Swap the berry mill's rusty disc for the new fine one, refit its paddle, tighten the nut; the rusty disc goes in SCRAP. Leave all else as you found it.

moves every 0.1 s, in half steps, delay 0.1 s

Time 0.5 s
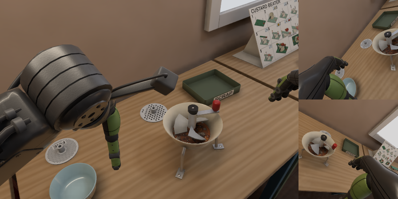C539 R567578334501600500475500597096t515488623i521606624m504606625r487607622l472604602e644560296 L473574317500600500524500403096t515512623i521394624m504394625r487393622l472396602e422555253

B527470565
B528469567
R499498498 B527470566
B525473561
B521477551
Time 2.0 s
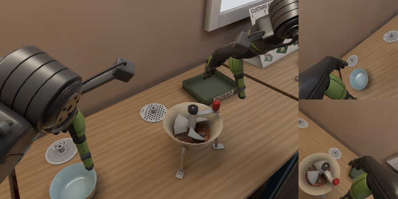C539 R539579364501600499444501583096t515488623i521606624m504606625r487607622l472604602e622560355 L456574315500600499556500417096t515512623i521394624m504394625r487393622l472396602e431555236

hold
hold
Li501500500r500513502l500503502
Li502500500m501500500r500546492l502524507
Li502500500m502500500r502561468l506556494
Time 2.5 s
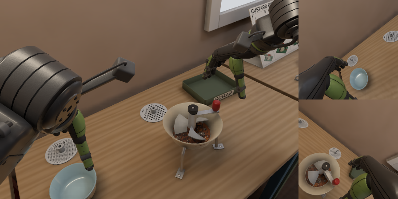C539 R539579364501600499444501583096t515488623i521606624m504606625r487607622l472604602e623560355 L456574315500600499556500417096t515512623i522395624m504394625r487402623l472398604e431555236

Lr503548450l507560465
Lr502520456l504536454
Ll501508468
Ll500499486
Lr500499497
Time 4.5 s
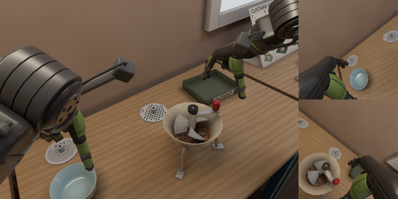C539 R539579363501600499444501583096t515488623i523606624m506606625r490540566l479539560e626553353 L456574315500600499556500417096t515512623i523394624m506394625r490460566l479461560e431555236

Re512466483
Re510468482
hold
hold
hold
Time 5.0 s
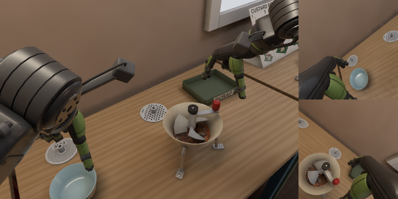C539 R539579363501600499444501583096t515488623i523606624m506606625r490540566l479539560e628545349 L456574315500600499556500417096t515512623i523394624m506394625r490460566l479461560e431555236

hold
R499498498500506500500t500510501i500486501m500489500
R497498497500514500500t500512501i500485501m500488500
R492500497500522500500t500514501i501488500m500488500
R489500496500530500500t500512500i501489500m500488500e470474501
R488500497501536502500t500512500i500488500m500488500
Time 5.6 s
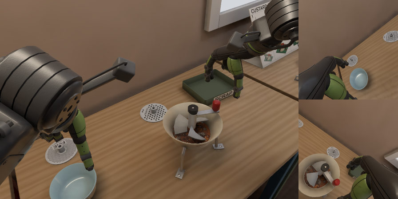C539 R538579363501600499452501588077t515500624i523591625m506594625r490540566l479539560e625543349 L456574315500600499556500417096t515512623i523394624m506394625r490460566l479461560e431555236

R488500497503536501500t500512500i500490500m500488500
R489502496500536500500t500504500m500495500
R489502496500536500500t500503500m500495500
R489502496500536500500t500498500m500499500
R489502496500536500500t501513498i499493499m500493498r500501498l500500499
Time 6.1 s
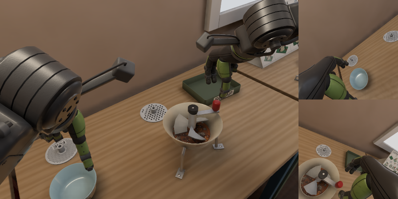C539 R535580363500600500485500599051t515513624i524578625m506580625r490540566l479539560e615537350 L456574315500600499556500417096t515512623i523394624m506394625r490460566l479461560e431555236

R488502497500536500500t500503500i500499500m500499500r500501500l500501500
R488502497500536500500t501516497i499493499m500492498r500500499l500501499e454478495
R489500496500536500500t499496501i500503501m500502501r500500501l500500501e457470487
R489500496500536500500e458466479
R489502496500534500500e457468478
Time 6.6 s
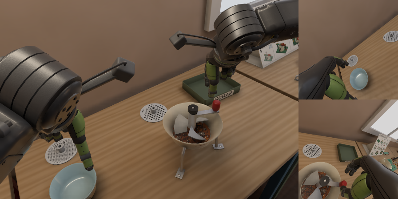C539 R531581363500600500520500598034t516524623i523573625m506574624r490540566l479539559e603531348 L456574315500600499556500417096t515512623i523394624m506394625r490460566l479461560e431555236

R490500498500534500500t500497500i500502500e457468478
R488500499500536500500e454470477
R488502497500536500500l500500499e454474475
R489502496500536500500e457486482
R490500498500536500500e458498490 L502498499
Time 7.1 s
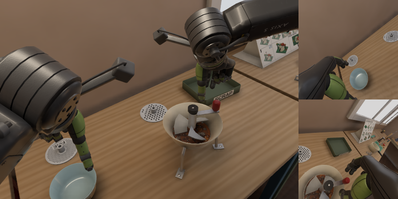C539 R528582362500600500552500586047t515516624i523578626m506578625r490540566l479539560e590523342 L456574315500600499556500417096t515512623i523394624m506394625r490460566l479461560e431555236

R490502498500536500500e460502494
R490502498500536500500e462504493
R490502498500536500500e461498487
R490502498500534500500e461492480
R490500498501534502500e463498486
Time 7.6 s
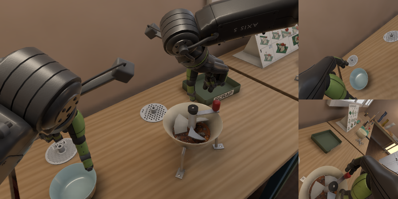C539 R524583362500600500578500562047t515516624i523578626m506578625r490540566l479539559e579522339 L456574315500600499556500417096t515512623i523394624m506394625r490460566l479461560e431555236

R490500498501536502500e464508494
R490502498500536500500
R493504499500536500500
R495504498500536500500
R499504498500536500500
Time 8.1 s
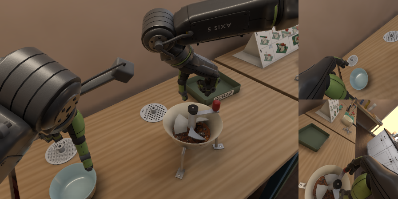C539 R521584361500600500593500536047t515516624i523578626m506578625r490540566l479539559e570524337 L456574315500600499556500417096t515512623i523394624m506394625r490460566l479461560e431555236

R502506499500536500500
R502508499499534503500e482508495
R502506499499534503500e482500489
R503504501500534500500
R502504499500526500500e485504496
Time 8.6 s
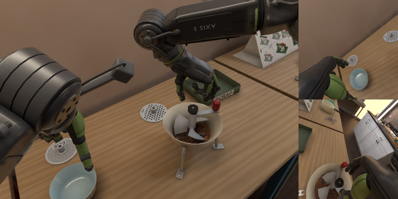C539 R520586361500600500600500502047t515516624i523578626m506578625r490540566l479539559e564526336 L456574315500600499556500417096t515512623i523394624m506394625r490460566l479461560e431555236

R504504498500516500500
R504498500500508500500
hold
hold
hold
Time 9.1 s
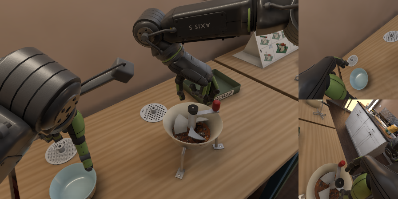C539 R520587361501600500599499484047t515516624i523578626m506578625r490540566l479539559e562527336 L456574315500600499556500417096t515512623i523394624m506394625r490460566l479461560e431555236

hold
hold
R505498498
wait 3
R500514500t500505500i500494500m500495500
R498530501e499524518
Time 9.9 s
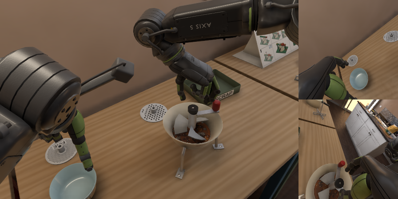C539 R521587361500600500599499484047t515516624i523578626m506578625r490540566l479539559e563527336 L456574315500600499556500417096t515512623i523394624m506394625r490460566l479461560e431555236

R499536503t500505500i500494500m500495500
R501532502t500504500i500493500m500495500
R502522499t500504500i500494500m500495500
R504512498t500504500i500493500m500495500
R502506499t500504500i500493500m500495500
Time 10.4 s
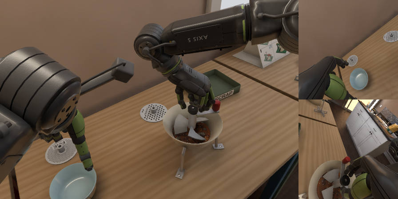C539 R520595361501600500599499484031t515523624i523567626m506570625r490540566l479539559e562532339 L456574315500600499556500417096t515512623i523394624m506394625r490460566l479461560e431555236

Rt500504500i500499499m500495500
Rt500505500m500495500
Rt500505499i499493499m500497499
Rt501515495i499487497m500492496r500500497l500500498
Rt502525491i498482495m500487494l501500497
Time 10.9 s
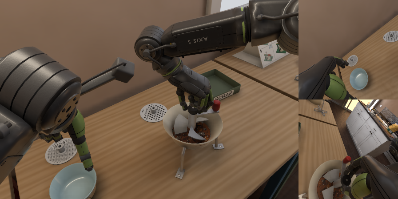C539 R520596361501600500599499484024t515527625i524566626m506566626r490540566l479539559e562532339 L456574315500600499556500417096t515512623i523394624m506394625r490460566l479461560e431555236

R502498499501496502500t503529489i497481493m499485493r500500497
R502498499501472502500r500500497l501501497
R502498499500444500500
R500498500500432500500i497481493m500487494r500500497l500500498
R500498500500432500500m501489495r499500497l500500498
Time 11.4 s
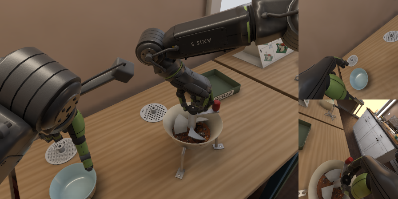C539 R520596361500600500600500499020t516528624i524564626m505563625r491540562l479540555e564530339 L456574315500600499556500417096t515512623i523394624m506394625r490460566l479461560e431555236

R499496503503430501500t496528489i498479492l500500498e528474494
R498496505503428501500t493527489i498478492m501491496r500501497l500501498
R498498505500422500500e549492515
R499498503500416500500
R500496500501412502500t501525491i497483494r500501499l500501499
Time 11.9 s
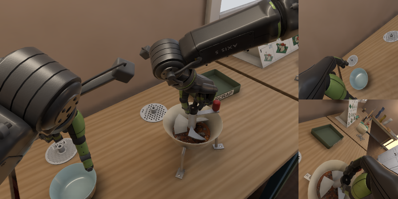C539 R520596361501600500575500566020t514529624i525564626m506564625r490541557l479541552e573525339 L456574315500600499556500417096t515512623i523394624m506394625r490460566l479461560e431555236

R501496497501418502500t505527490m500487494
R501496497502450499500t506520494i497488496m500491496r499501499l500501499
Rr499501499
R499496498500498500500
Rt504522493i497487496m500490496
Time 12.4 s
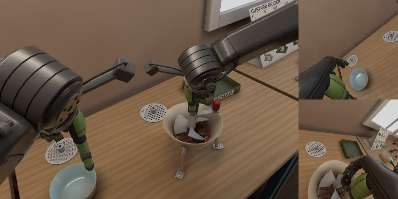C539 R520596361501600500529499596021t512528624i525562626m506564625r490542556l478542551e586524342 L456574315500600499556500417096t515512623i523394624m506394625r490460566l479461560e431555236

Rt505525491i497485495m500489495
R502498499501494502500t506530489i497483494m499487494r500501500
R502498499501456502500
R503498497500414500500
R504498498500394500500i497482493
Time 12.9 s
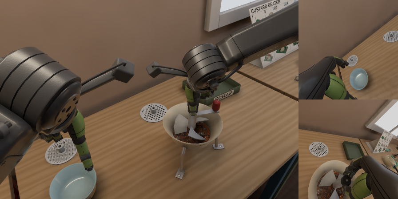C539 R520596361500600500514500599020t513528624i524563626m505564625r490543556l478542551e590525344 L456574315500600499556500417096t515512623i523394624m506394625r490460566l479461560e431555236

R504498498500392500500t505522493i497485495m501491496r500500499
R503498497502398499500t504520494i497486496m501492497e589548517
R501498497502404499500t504524491i497484494m500490496
R501498497500410500500t503526491i498483494
R501498497500416500500t503523492i498484494m500491496
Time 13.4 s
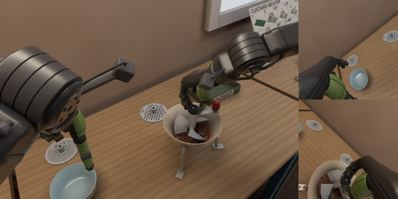C539 R520596361500600500426500567021t515528624i524564626m506564625r490543556l478542551e615537349 L456574315500600499556500417096t515512623i523394624m506394625r490460566l479461560e431555236

R501498497502424499500t503520494i498485495m500492497e519552518
R501498497503452501500
hold
R501498497500498500500
hold
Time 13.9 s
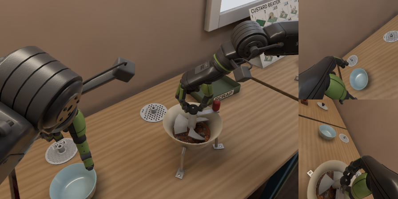C539 R520596361499600500402499520021t515528624i525563626m506563625r490543556l478542551e620547353 L456574315500600499556500417096t515512623i523394624m506394625r490460566l479461560e431555236

Rt503524492i497484494m500491496
Rt502519494i497487496m500493497
R504498498500502500500t501507499i499496499m500497499
R505498498500506500500t500499500i500501500m500501500
R505498498500520500500t500497500i501503500m500503500
R504498498500538500500t500495500i500504500m500504500
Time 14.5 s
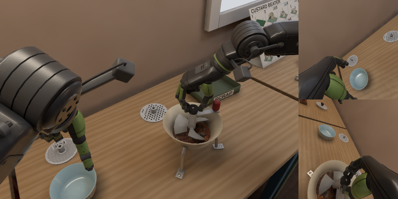C539 R520596361499600500402499521022t515527624i524565626m506564625r490543556l478542551e621547353 L456574315500600499556500417096t515512623i523394624m506394625r490460566l479461560e431555236

R501498497500560500500t500495500i499506499m500504499r500498504l500498504
R501498497500576500500t500498500m501504500r500499503l500499503
R498498496500586500500i499502499m501502500r500498506l501498506
R497498497498596501500t500501500i500499500r500499504l501499503
R497498499498602501500m500499500l500500503e409446484
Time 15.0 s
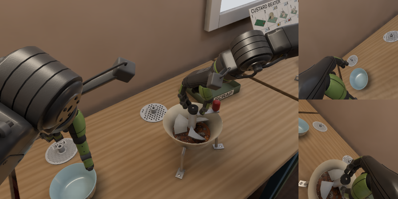C539 R521596361500600500425500567034t515522624i524572625m506571625r490542559l478540554e614538350 L456574315500600499556500417096t515512623i523394624m506394625r490460566l479461560e431555236

R497498499500606500500r500500502l500500502
R499496498500610500500r500500502
R499498498498610501500r500500502l501500502e393478476
R499500498498610501500r500500502
R501500497497610499500r500500502l500500501
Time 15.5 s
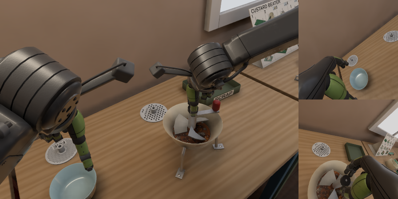C539 R520596361500600500515500599032t515523624i524570626m506570625r490540564l478539558e588528345 L456574315500600499556500417096t515512623i523394624m506394625r490460566l479461560e431555236

R502500499497610499500
R502498499500610500500e432520489
R502498499501608502500
R502498499501608502500
R503500501498590501500e468524497
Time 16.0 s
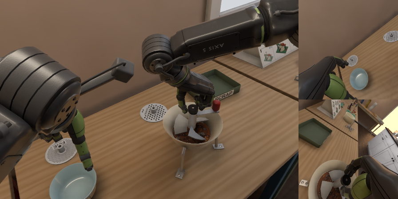C539 R520596361500600500597500526032t515523624i524570626m506570625r490540566l478539559e568532342 L456574315500600499556500417096t515512623i523394624m506394625r490460566l479461560e431555236

R503498501498548501500
hold
hold
hold
R501498502500498500500t500509500i500490500m500491500
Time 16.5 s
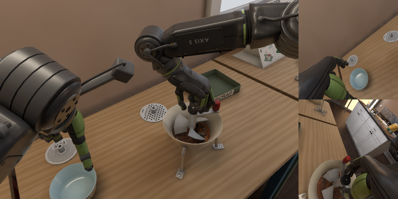C539 R520596361500600500599500484032t515523624i524570626m506570625r490540566l478539559e564535342 L456574315500600499556500417096t515512623i523394624m506394625r490460566l479461560e431555236

R502498504500494500500t500503500i500497500m500498500l501500500
R503498501500478500500t501513497i499493498m500494498r500500498l501500498
R502498499501460502500t502521493i498490496m499490495r500500497
R502498499503430501500t503527489i498485495m499487494r500500497l501500497
R503498501502404499500t502526490r500500497e535466495
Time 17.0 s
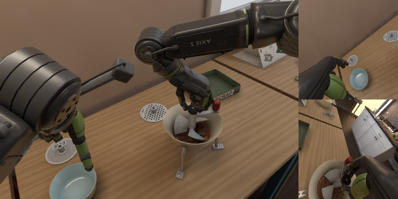C539 R520596361500600499600500501022t515529624i524566625m506566625r490540564l479539558e565534342 L456574315500600499556500417096t515512623i523394624m506394625r490460566l479461560e431555236

R504498500502394499500t503526490i498484495m500486495r500500497l500500498
R504498500500392500500r500500497l500500498
R504498498500390500500t503527490r500500497l500500498
R504500498502392499500r500501497l500501498e583490513
R504500498502392499500
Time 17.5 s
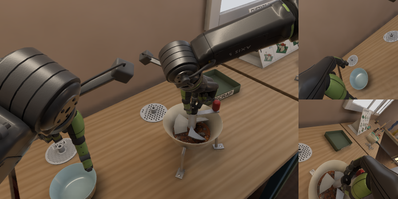C539 R520596361500600500554500584020t516530624i524565625m505565625r490540560l479540554e580527343 L456574315500600499556500417096t515512623i523394624m506394625r490460566l479461560e431555236

R504500500500392500500m500488495r500501498l500501498
R504500500500392500500e606532525
R504500500502392499500
R504500500502398499500t501527489r499501499l500501499
R504500500502404499500
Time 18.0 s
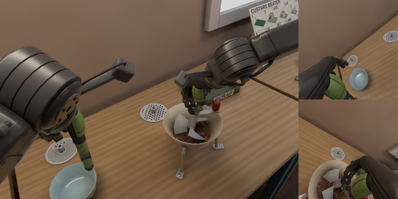C539 R520596361500600500455500589020t516530624i524566625m505565625r490541557l478541552e607533349 L456574315500600499556500417096t515512623i523394624m506394625r490460566l479461560e431555236

R504500500500410500500
R504500500500416500500
R503500501500424500500
R503500501500454500500e505534511
hold
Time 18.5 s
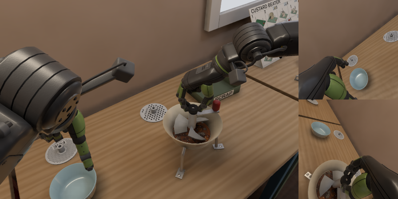C539 R521596361500600501404499526020t516530623i524566625m505565625r490542556l478542551e621546352 L456574315500600499556500417096t515512623i523394624m506394625r490460566l479461560e431555236

R502500499497498499500
hold
Rt500523492i498486496m501489496r500501499
Rt499514495i498491497m501493497
R502500499500504500500t500505499i499497499m500497499
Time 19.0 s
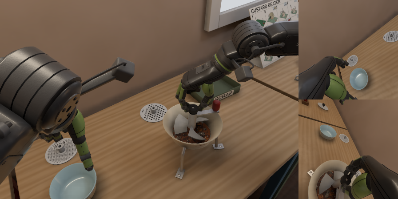C539 R521596361499600500402499519020t516530623i524566625m505565625r490542556l478542551e621548353 L456574315500600499556500417096t515512623i523394624m506394625r490460566l479461560e431555236

R502500499500508500500t500499500i500501500m499500500r500499501
R502500499499520498500t501497500i500503500m499502500
R502500499499536498500t501497500i500504500m499503500
R501498497500558500500
R501498497500576500500t500497500i500501500m500501500r500500501l500499501
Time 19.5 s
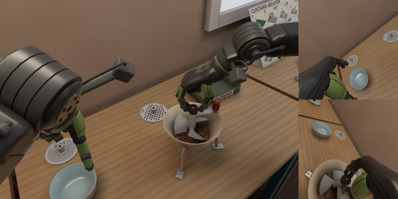C539 R521596361500600500406500535027t516527623i524569625m505568625r490542557l478542551e620546352 L456574315500600499556500417096t515512623i523394624m506394625r490460566l479461560e431555236

R498496496500586500500m501501500r500500503
R497496497498596501500t499498501r500499503l501498505
R497496497499604503500e410446486
R499498498500608500500r500500502
R499498498500610500500r500500502l500500502
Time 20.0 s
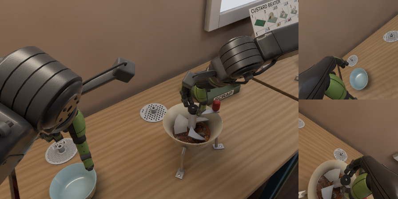C539 R521596361500600500464500593032t515524624i524571625m506570625r490541560l479540555e605534350 L456574315500600499556500417096t515512623i523394624m506394625r490460566l479461560e431555236

R499500498500610500500r500500502l500500502e393478478
R499498498498610501500r500500502
R499496498498610501500r500500502l500500502
R502498499498610501500r500500502e420512483
R503498501498608501500r500500502
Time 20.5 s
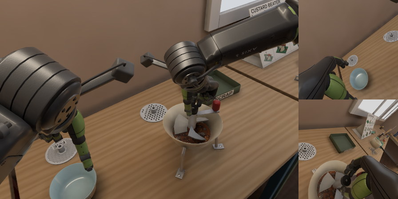C539 R520596361500600500563500578032t515524625i524571625m506570625r490541563l478539558e579530345 L456574315500600499556500417096t515512623i523394624m506394625r490460566l479461560e431555236

R501498502498608501500r500500502l501500501
R501498502498608501500e451524494
R501498502500590500500e461510487
R500496500501548502500
R502496499501514502500
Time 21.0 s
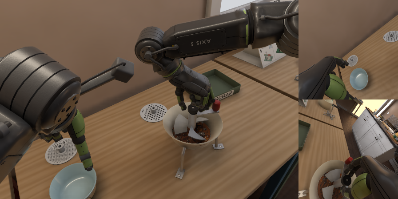C539 R520596362501600500600499490032t515524625i524571625m506570625r490541566l479539560e564534342 L456574315500600499556500417096t515512623i523394624m506394625r490460566l479461560e431555236

R504498498m501500500
hold
R502500499500498500500t500506500i500491500m500490500
R504500498500496500500i500489500m500489500
R505500496500490500500t500505500i500495500m500500499
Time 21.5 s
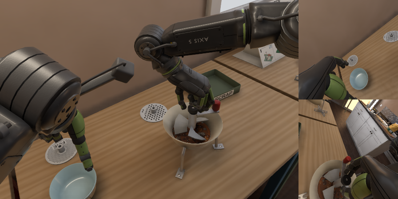C539 R520595362500600500599500484029t515525625i524569625m507569626r490541566l479539560e564535342 L456574315500600499556500417096t515512623i523394624m506394625r490460566l479461560e431555236

R501502497500474500500t500503499i499497499m500496498
R499502498500450500500t501516495i498493497m499492496r500500499l500500498
R501500497500422500500t502526490i498486495m499485495r500500497e525472493
R504498498500400500500t502530488i497483495m499483494l501500497
R504498498500392500500i497484495r500500497
